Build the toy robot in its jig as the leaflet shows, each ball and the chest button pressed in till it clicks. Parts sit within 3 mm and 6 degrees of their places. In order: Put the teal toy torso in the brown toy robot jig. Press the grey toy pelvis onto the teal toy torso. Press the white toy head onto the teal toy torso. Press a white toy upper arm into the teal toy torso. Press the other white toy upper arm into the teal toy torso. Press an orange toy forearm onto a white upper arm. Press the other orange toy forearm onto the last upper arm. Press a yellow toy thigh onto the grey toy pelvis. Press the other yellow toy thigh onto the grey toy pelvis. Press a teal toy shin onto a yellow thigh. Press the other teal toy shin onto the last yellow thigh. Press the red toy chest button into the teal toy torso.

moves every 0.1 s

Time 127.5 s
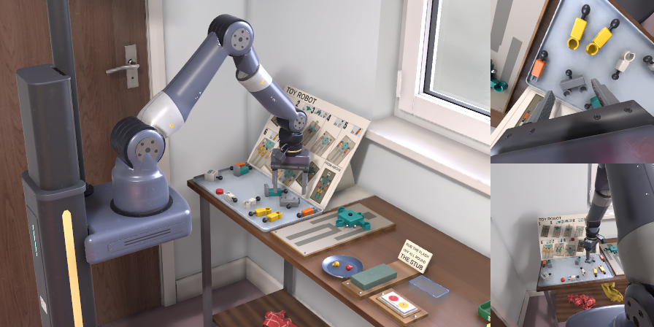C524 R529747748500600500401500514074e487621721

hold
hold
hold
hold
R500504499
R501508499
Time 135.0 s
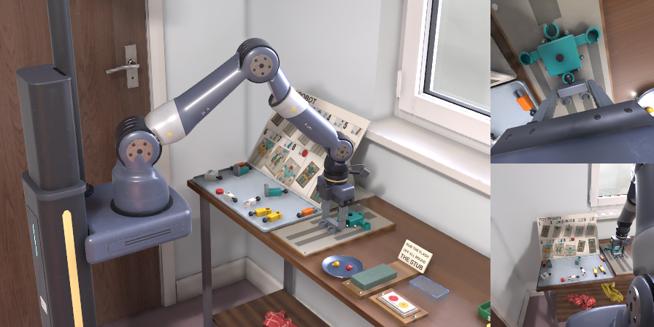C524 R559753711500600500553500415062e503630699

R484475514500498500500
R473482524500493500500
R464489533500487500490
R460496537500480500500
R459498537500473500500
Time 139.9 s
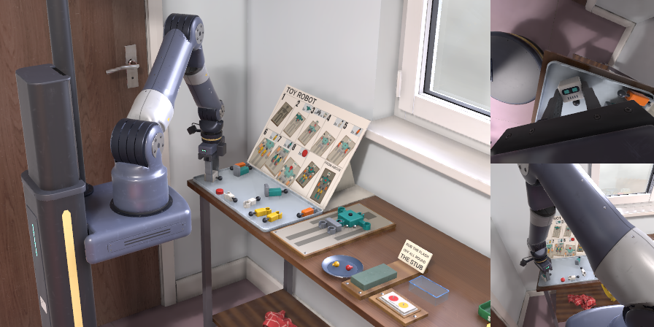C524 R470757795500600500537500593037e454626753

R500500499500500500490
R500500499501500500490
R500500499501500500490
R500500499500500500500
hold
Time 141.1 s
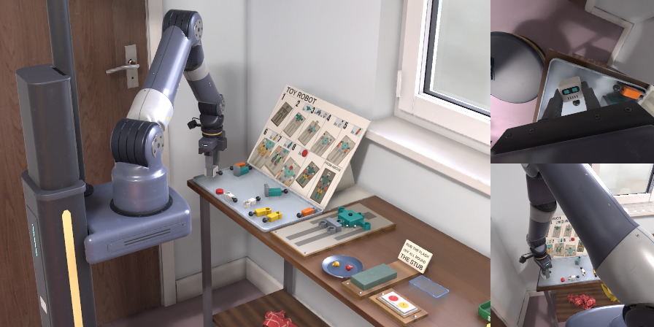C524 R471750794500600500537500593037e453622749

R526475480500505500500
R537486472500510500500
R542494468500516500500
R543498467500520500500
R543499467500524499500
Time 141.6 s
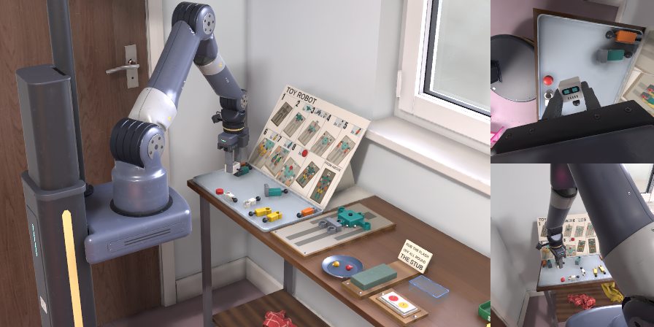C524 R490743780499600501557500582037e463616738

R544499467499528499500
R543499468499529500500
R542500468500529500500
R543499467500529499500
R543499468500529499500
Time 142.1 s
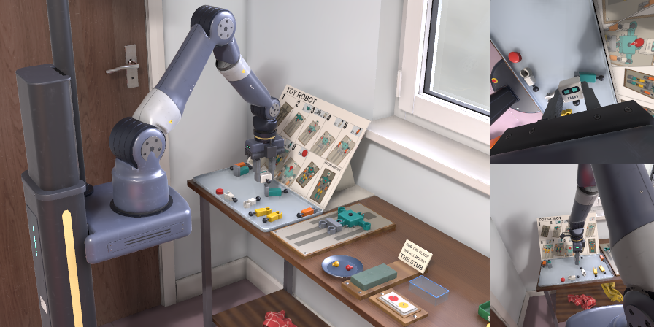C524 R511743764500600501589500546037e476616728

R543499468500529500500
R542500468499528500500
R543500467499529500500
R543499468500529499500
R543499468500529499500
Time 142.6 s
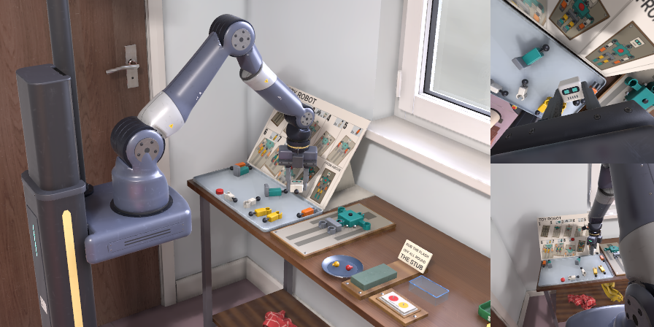C524 R537743745500600500599500487037e488621717

R542499469500528499500
R543500468500529500500
R544500469500529500500
R546500474499528500500
R547499481499527500500
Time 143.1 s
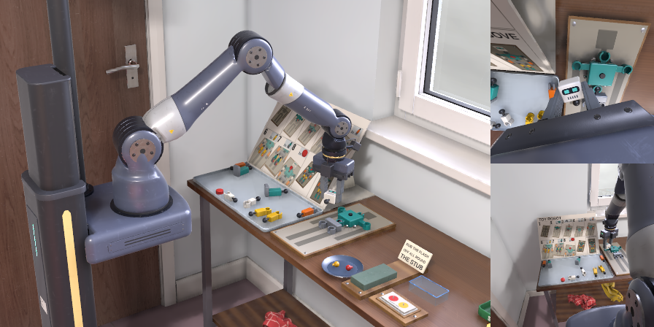C524 R561743728499600500578501437037e500630708

R549499492500523499500
R548501500500519499500
R541506504500513499500
R529510506500508499500
R516510504
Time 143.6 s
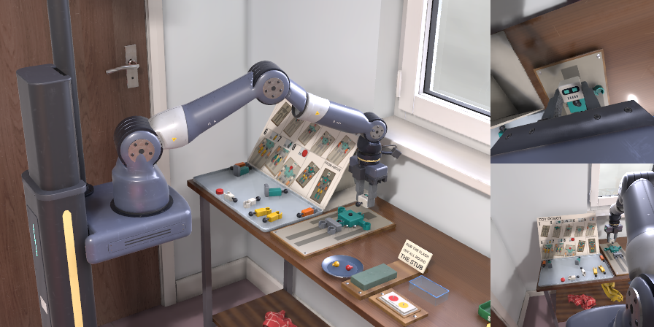C524 R584746727500600500554500416037e511650707

R507509502
hold
R500501500
hold
hold
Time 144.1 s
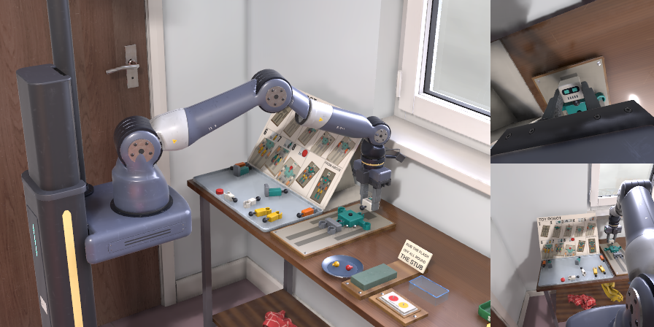C524 R586748728500600500554500416037e512654707

R499499500
hold
hold
R498499501
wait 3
R499503499
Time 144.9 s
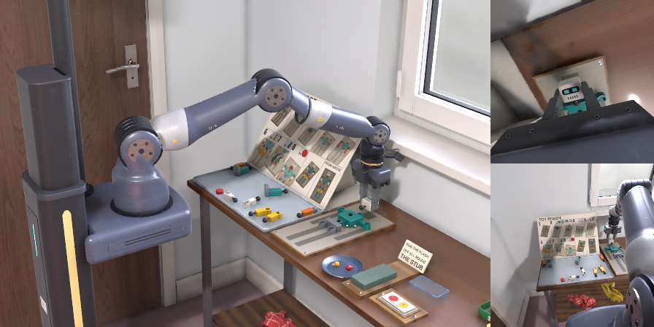C524 R586748728500600500554500416037e512653707

R498507499500501500500
R498510500
R499510500
R500509500
R499508499
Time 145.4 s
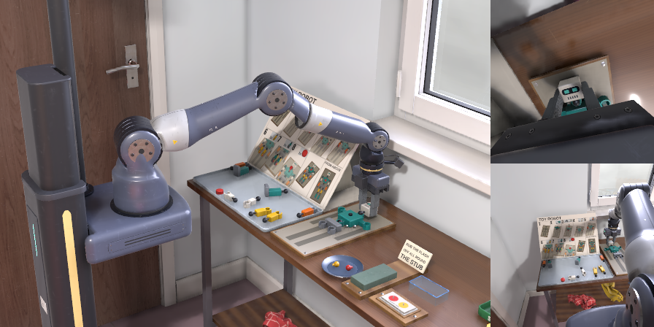C524 R585753728500600500553500415037e513656708

R499507499
R499507499
R498508499
R498509499
hold
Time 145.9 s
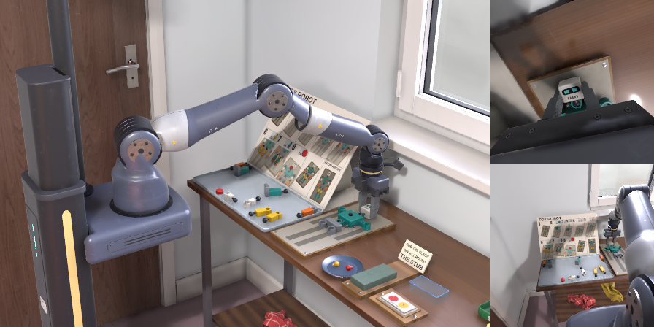C524 R586755728500600500553500415037e513657708

hold
R499504499
R499500500500500500510
R499499500500500500508
hold
hold
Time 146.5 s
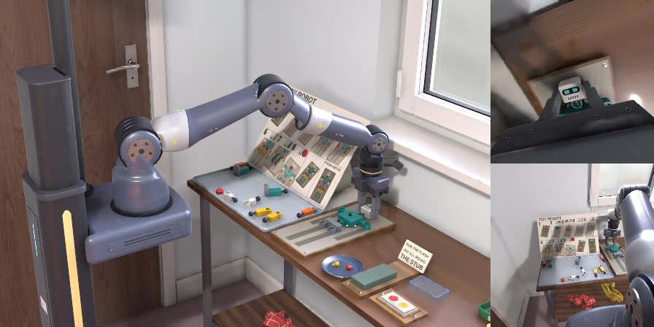C524 R585755728500600500553500415045e513657708

R499497499
R500491499
R498483499
R492477497
R483475493
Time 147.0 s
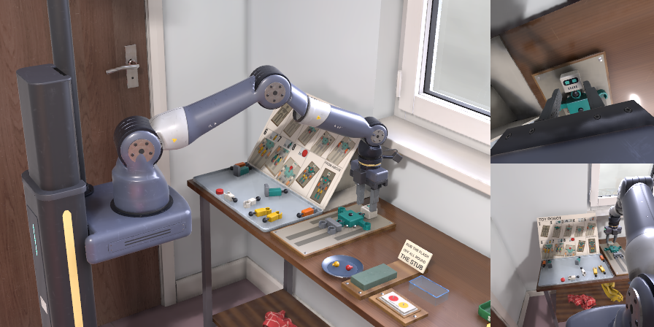C524 R583747727500600500553500415045e511651707

R469481488500499500500
R456490485500498500489
R449496488500497501500
R447498495500497501500
R447499506500497500500
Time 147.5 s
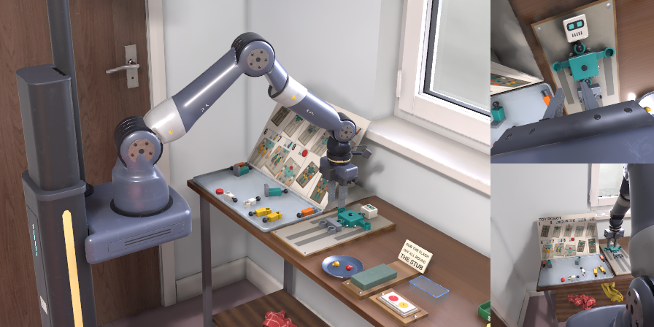C524 R559744723500600500557500418034e500629705

R448499514500496500500
R450499519500496501500
R451499522500497501500
R452500524500497501500
R452500525500496500500
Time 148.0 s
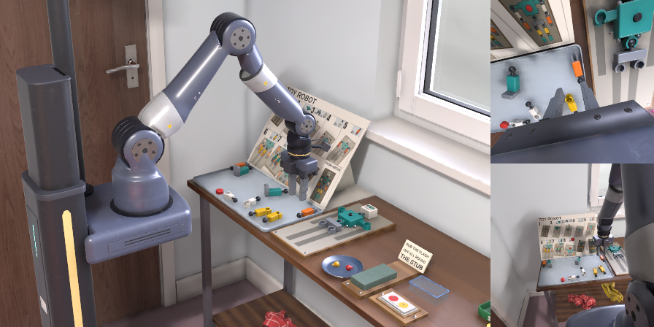C524 R532744735500600500562500422034e488617712

R453499525500496500500
R452499524500496501500
R455501522500497501500
R456502522500497500500
R464504518501498500500
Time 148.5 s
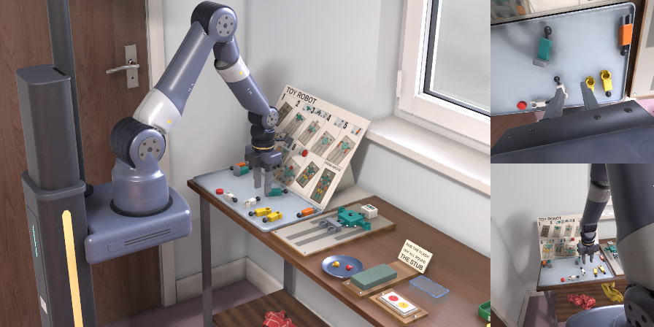C524 R508744748501600500567499426034e476612721

R472506514501498501500
R483507508
R492507504500500500500
R496504501
hold
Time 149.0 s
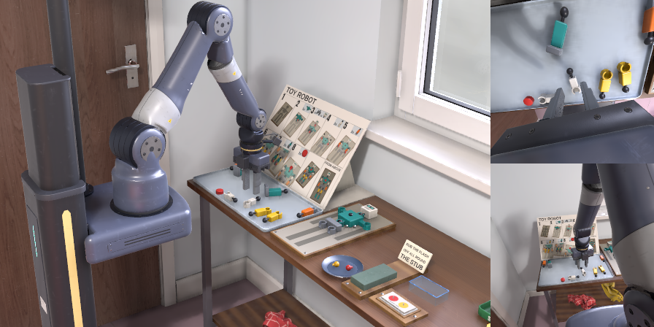C524 R501748752500600500568500426034e473613726

R500500499
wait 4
R501500499
hold
hold
R499499499
hold
R500501499
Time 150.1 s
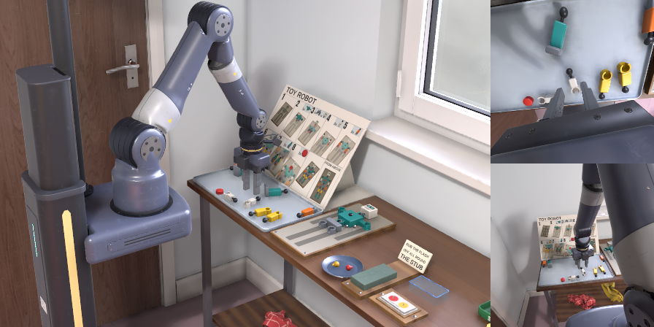C524 R501748752500600500568500426034e473613726

R501505500
R502509500
R501512500
R500513499
R500511499
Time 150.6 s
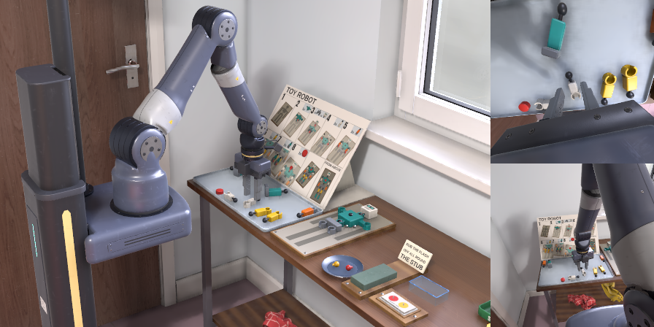C524 R502753752500600500568500426034e476617728

R500508500
R500505500
R500502499
hold
hold
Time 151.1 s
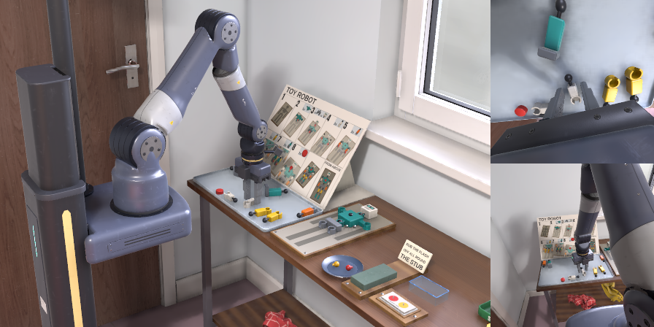C524 R502756752500600500568500426034e478619730

R500499500500500500466
R500500500
hold
hold
hold
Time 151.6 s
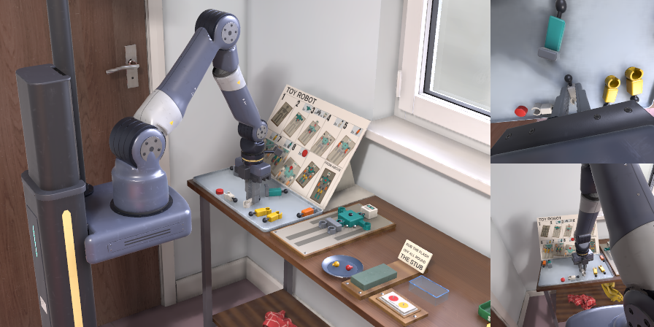C524 R502756752500600500568500426015e478619730

hold
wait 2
R500492499
R501483498
R505474496
R512471492
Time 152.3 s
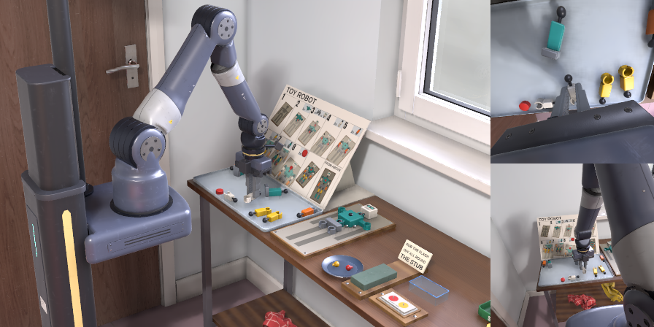C524 R503749751500600500568500427015e475615726

R525476484
R537485477500501500500
R542493474500503500500
R543497474500504500500
R544499473500504500500
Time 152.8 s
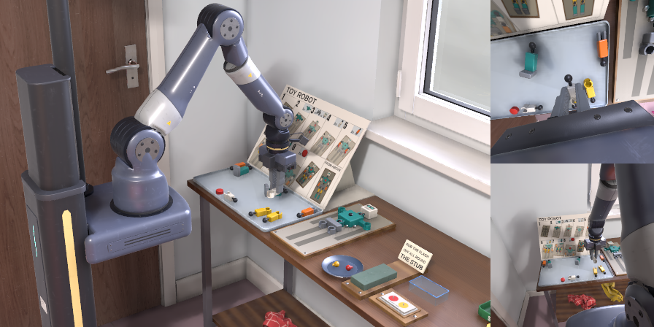C524 R520742741500600500566500425015e481613715

R544500473500503500500
R545500473500503499500
R544500473500504499500
R544500473499504499500
R544500473499504500500
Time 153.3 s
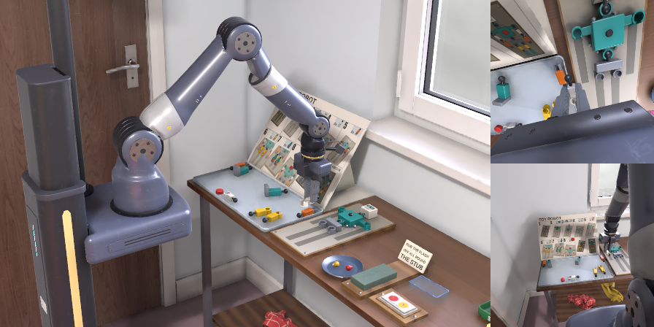C524 R546742725500600500560500420015e493620706

R544499473500503500500
R543499474500503499500
R543501474500504499500
R539504477500503499500
R533507480500502500500
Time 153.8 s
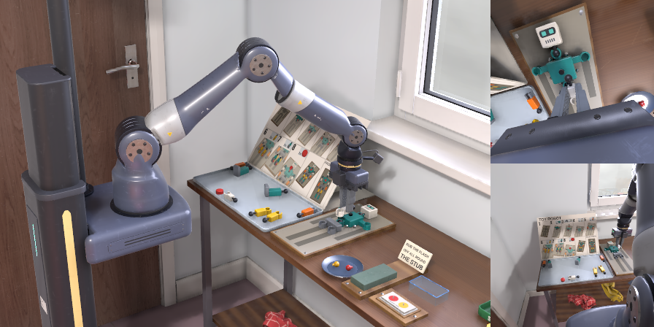C524 R569743711500600500555500416015e504632698

R525508485500502500500
R514508491500501499500
R506507496
R501505499
hold
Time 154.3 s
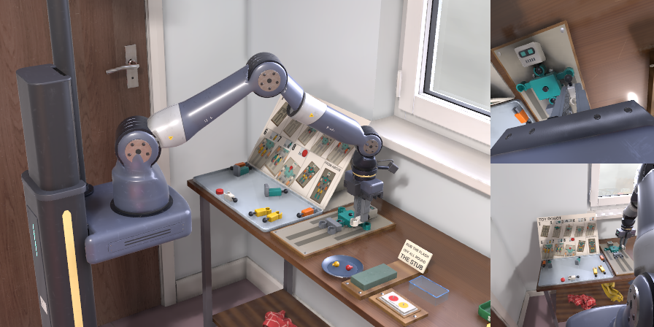C524 R577747706500600500553500415015e509639696

R499499500
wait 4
R498499500
hold
hold
hold
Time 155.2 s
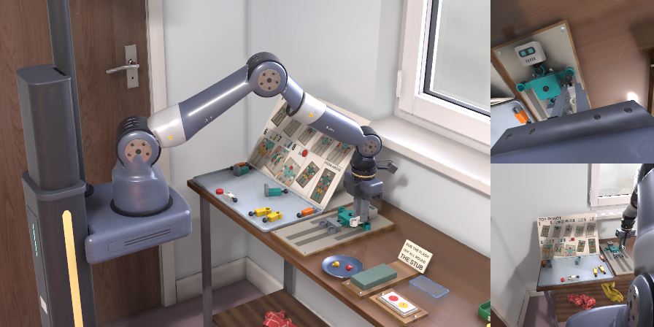C524 R577747706500600500553500415015e509639696

R500503500
R501507499
R501510499
R500511499
R499509500
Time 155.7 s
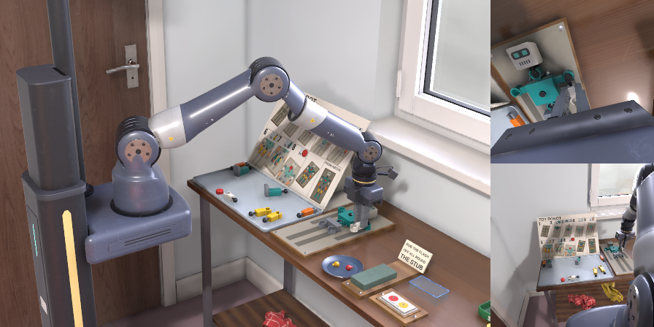C524 R577752706500600500553500415015e510642696

R500507500
R499507500
R498507499
R498508499
R497509499
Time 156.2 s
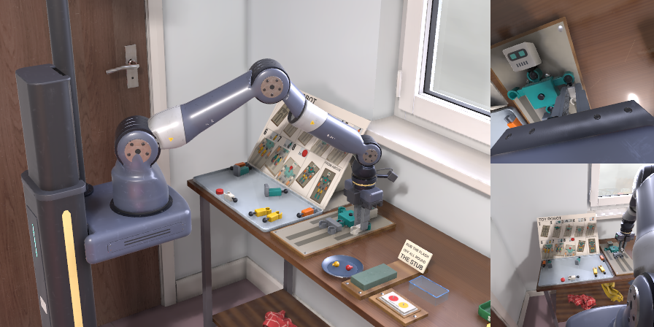C524 R577754706501600500553500415015e511644696

R497510499
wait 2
R498504499
R499500500500500501510
R499499500500500501508
R499498500
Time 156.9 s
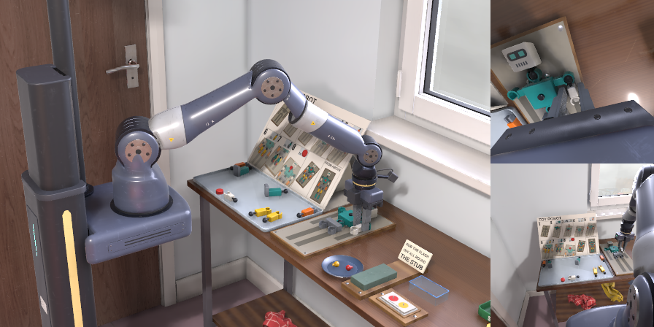C524 R577754706500600500553500415023e511644696

hold
R499497499
R499491499
R498484500
R492479504
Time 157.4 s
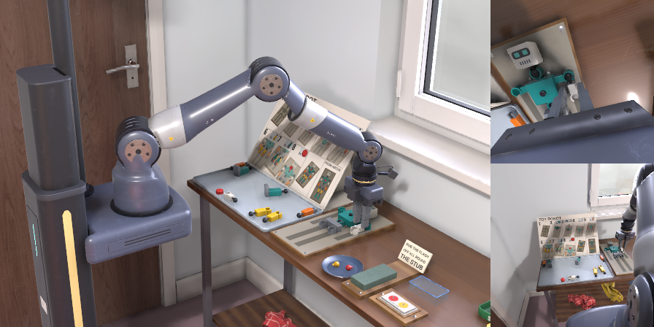C524 R577750706500600500553500415023e510641696

R484479509500501500500
R470484516500505500500
R459491522500510500511
R453496525500516500500
R451498526500522500500
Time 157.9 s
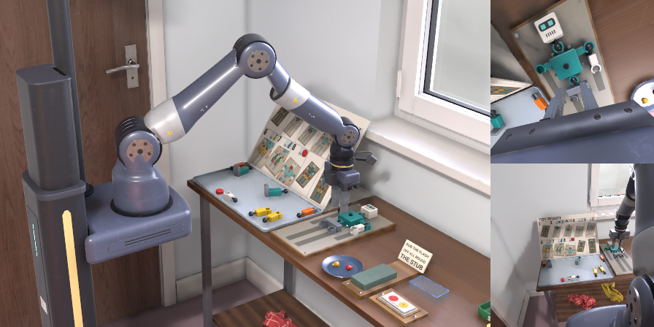C524 R560744716500600500540500408034e500627701

R452499525500526500500
R453499525500528501500
R454499525500528501500
R453499526500528500500
R452499526500528500500
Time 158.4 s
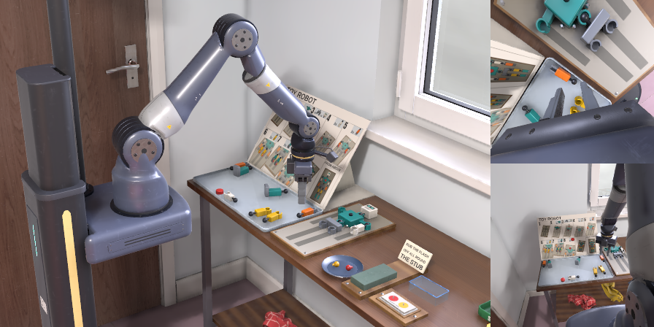C524 R537744729500600500495500400034e488617710

R452499525500528500500
R452499525500529500500
R453500526501529501500
R454500525501528501500
R453499525500528500500
